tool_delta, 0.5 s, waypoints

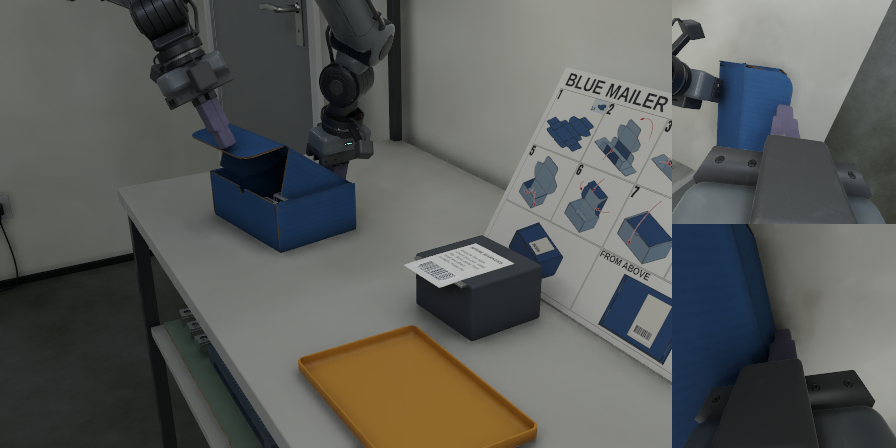R -26 472 1297, -15 97 20, 82 1 57, 0. L -182 336 1177, 39 91 -15, -80 26 -55, 0. Base. Camera 511, -2 38 93, 100 4 0

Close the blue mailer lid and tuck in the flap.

R501498502499501500500 L483483544500500500500 B500500500
